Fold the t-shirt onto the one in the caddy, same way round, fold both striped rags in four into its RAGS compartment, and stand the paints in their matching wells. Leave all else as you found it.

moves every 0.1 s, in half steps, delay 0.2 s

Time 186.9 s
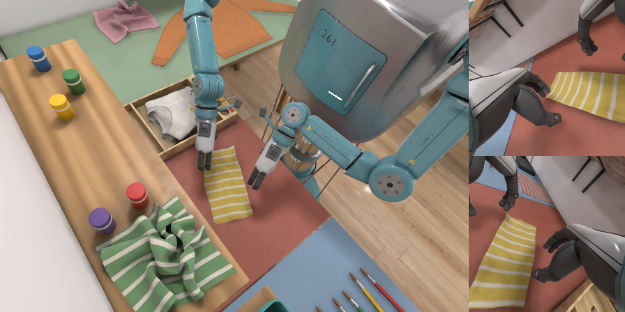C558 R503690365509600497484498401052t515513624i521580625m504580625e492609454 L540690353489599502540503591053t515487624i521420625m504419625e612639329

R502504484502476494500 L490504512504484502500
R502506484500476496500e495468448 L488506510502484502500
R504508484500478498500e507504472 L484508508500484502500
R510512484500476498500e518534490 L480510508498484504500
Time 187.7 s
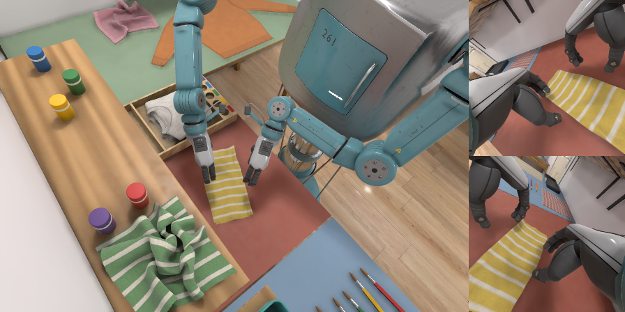C558 R504693358515599503520500402052t515513624i521580625m504580625e491604437 L534693358484599502517501598053t515487624i521420625m504419625e606641340

R508522488498476498500 L484522504498484502500
R506524494500476498500 L488524502498484502500e476492518
R504526496500484500500 L494526502500490502500e478490504
R502530498 L498528500e482490496
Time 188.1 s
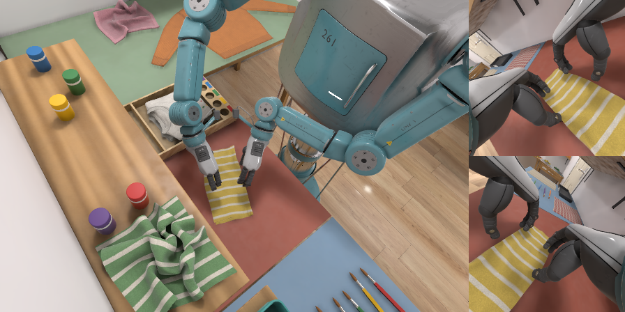C558 R507697354517598505537498407052t515513624i521580625m504580625e497612432 L530697359483599499505501600052t515487624i521420625m504419625e601640347

R500532500 L500530500e484492494
R500530500500500500500 L500530500e484492494
R500526500 L500526500e486494496
R498520500 L500520500e490496498
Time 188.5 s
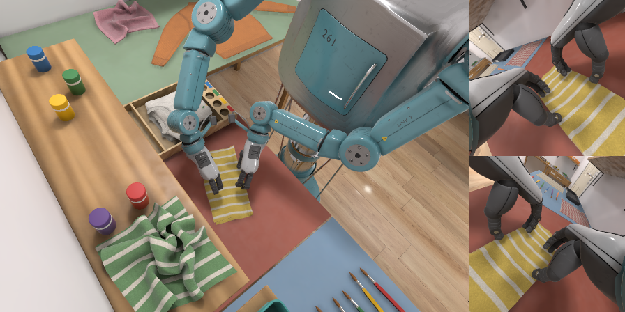C558 R507704354517598506544498410052t515513624i521580625m504580625e502616427 L529704359483598498501502600052t515487624i521420625m504419625e597638347

R500512500 L500510500e494498500
hold
hold
hold
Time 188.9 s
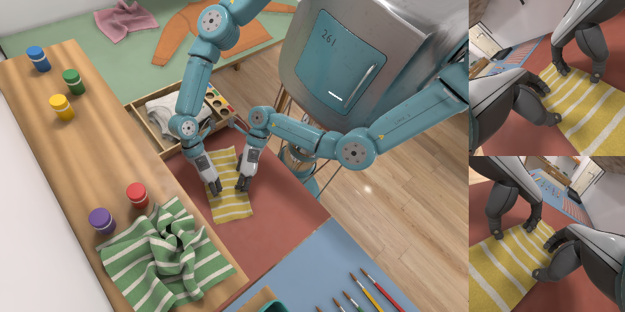C558 R507708354517598506544498410052t515513624i521580625m504580625e506619425 L529708359483598498501502600052t515487624i521420625m504419625e594637347

L500502500
R500504500 L500504500
R500506500 L500506500
R500506500 L500506500
R500506500 L500506500
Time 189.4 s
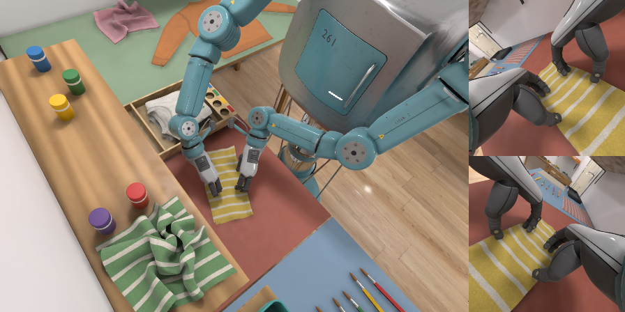C558 R507709354517598506544498410052t515513624i521580625m504580625e506619424 L529708359483598499501502600052t515487624i521420625m504419625e595637347

R500508500 L500506500
R500508500 L500506500
R500508502 L500506500
R500508502
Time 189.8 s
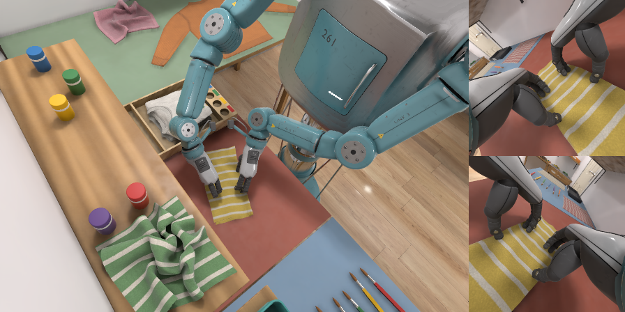C558 R507710354517598506544498410052t515513624i521580625m504580625e507620423 L529710359483598499501502600052t515487624i521420625m504420625e594637347

L500506500
Rm499501501
Rt500501500m499502501
hold
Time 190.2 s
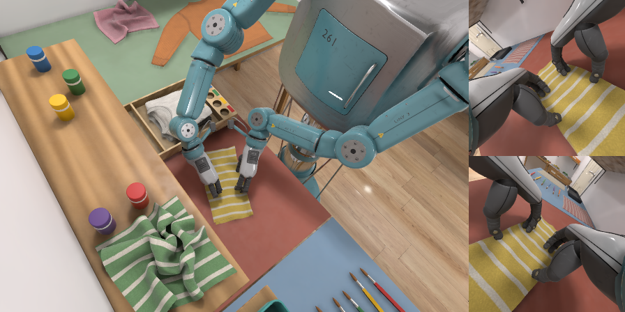C558 R507710354517598506544498410053t515512624i521580625m505579625e508620422 L529710359482598498501502600052t515487624i521420625m504419625e594637348

Lm500501501
Rt500502500
Rt500505500i500495500m500496501 Lt500495500i500505500m500505501
R500506502
Rt500505500i500495500 Li500505500m500505500
Rt500505500i500495500m500495500 Lt500496500i500505500m500505500
Ri500495500m500495500 Lt500496500m500505500
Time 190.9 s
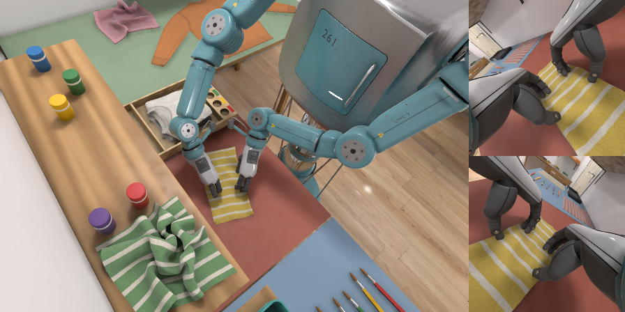C558 R508710353517598506544498410046t516515624i521576625m504577625e508620422 L529710359482598498501502600045t515483624i521424625m504423625e594637348

Rt499504500i500495500 Lt500496500i500504500
Rt499505500i500495500m500496500 Lt500496500i500504500m500504500
Ri500495500m500496501 Lt500496500i500504500m500504500
Rt500505500i500495500m500496501 Lt500496500i500504500
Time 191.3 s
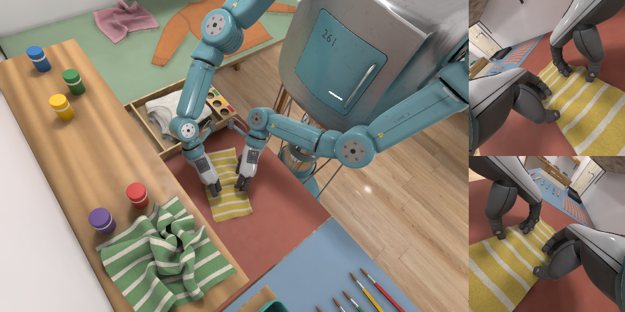C558 R508710353517598506544498410038t516519625i521570625m504572625e508620423 L529710359482598498501502600037t515480624i521429625m504427625e594637348

Rt500505500i500495500m500496501 Lt500496500i500504500m500504501
Rt500505500i500495500m499495500 Lt500495500i500504500m500504501
Rt500506500i500495500m499495500 Li500504500
Rt499506500i500495500m499495500 Lt499495500i500504500m500505500
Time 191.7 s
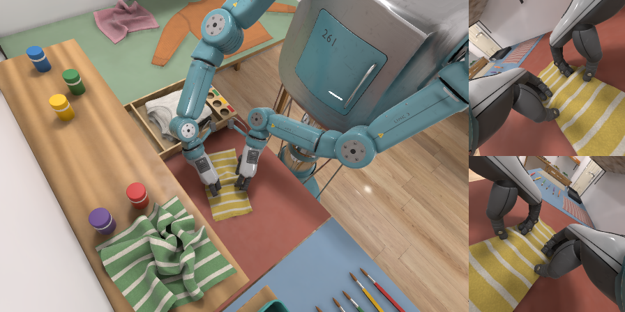C558 R508710353517598506544498410028t516524625i521564625m505568625e508620422 L529710359482598498501502600029t516476625i521434625m504431625e594637348

Rt499506500i500495500m500496501 Lt499495500i500504500
Rt499506500i500494500m500496501 Lt500495500i500505500m499505500
Rt500506500i500494500m500495501 Lt500495500i500505500m499504500
Rt500506500i500494500m499500500 Lt500495500i500505500m499504500
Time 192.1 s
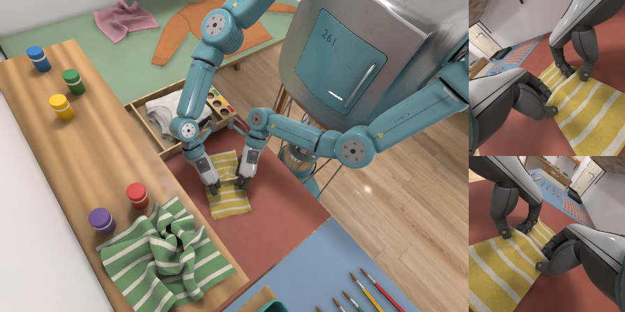C558 R508710353517598506544497410016t515530625i521558626m504563625e508620422 L529710359482598498501502600019t515471625i521438625m505435625e594637348

R496506506t500507500i500494500m500501500 L504508500t500495500i500505500m500505500
Rt500507499i500493499 Lt500495500i500505500
Rt500507499i500493498 Lt500494500i500506500m500499501
Rt500508499 Lt500494499i500506499m500498500
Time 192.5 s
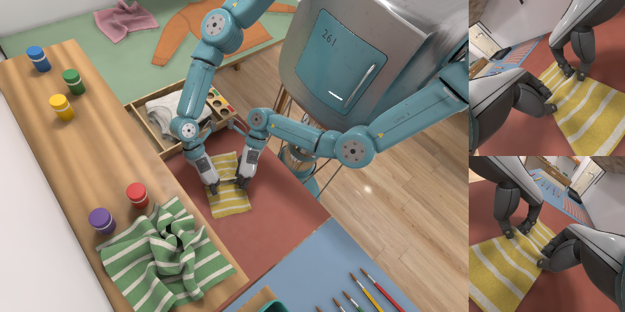C558 R508710354517598506544498410007t515536625i521553626m504562625e508620423 L528710359482598498501502600009t515466625i521444626m504439625e594637348

Rt500508498i499494498m500499500 Lt499493499i500507498
R496508502t501519493i498487495m500495498 Lt499493499i500504499
Rt503529487i497480491m500491497 Lt500489496i499508497m500503499
R496506504t503532485i497477489m500491496 Lt501478491i498516494m500507498
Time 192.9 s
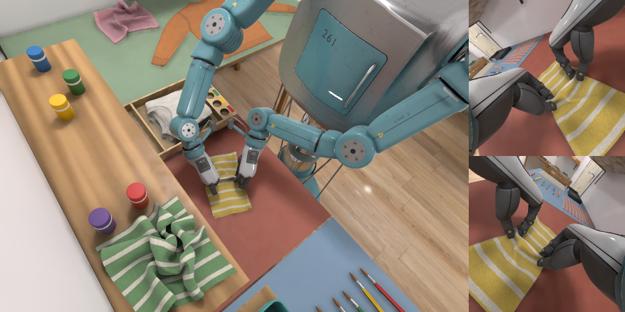C558 R508710354517598506544498410005t515537626i521552626m505562625e508620423 L528710359482598498501502600005t516463625i522447626m505438625e594637348

Rm500494498 Lt503469485i497522489m500511496
Li496522490m500509497
R498506502 Lt502471486i495521490
Li497522490
